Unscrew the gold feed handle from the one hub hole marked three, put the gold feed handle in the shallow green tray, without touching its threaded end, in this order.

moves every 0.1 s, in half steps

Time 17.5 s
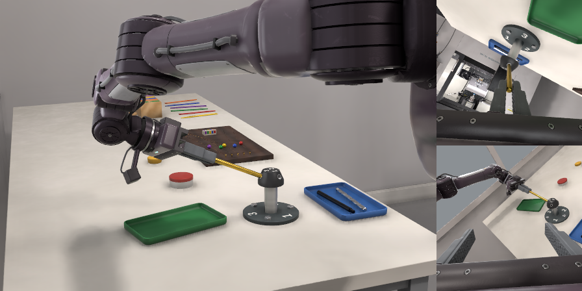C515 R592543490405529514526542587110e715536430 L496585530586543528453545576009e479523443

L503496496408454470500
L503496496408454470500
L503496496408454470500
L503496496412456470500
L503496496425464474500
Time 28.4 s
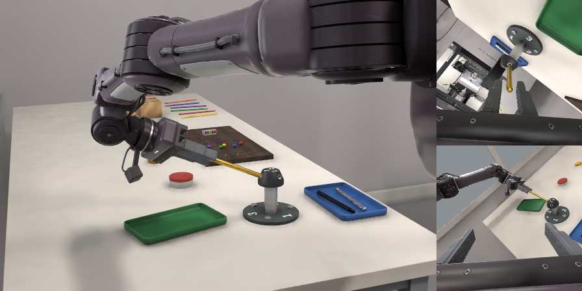C515 R592543490405528514526542587110e715536430 L496585530586542528454541579022e480523444

L501498496592544530500
L502496498592544530500
L500496498594544531500
L501498496594546531500
L501500496592546530500
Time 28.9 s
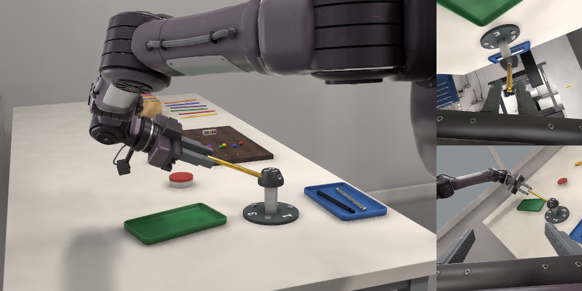C515 R592543490405528514526542587110e715536430 L496585530586542528496450587022e475521438

L502498498592544530500
L502498498593544528500
L500496498595546529500
L503498496594546531500
L502498498592544530500
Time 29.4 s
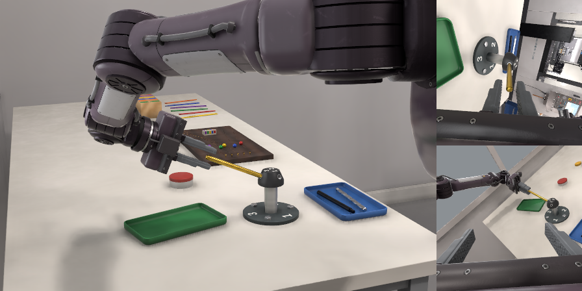C515 R592543490405528514526542587110e715536430 L496585530586542528542410508022e474521437

L502496498593544528500
L503498496595546529500
L501498496594546531500
L503498496592544530500
L502496498592546530500
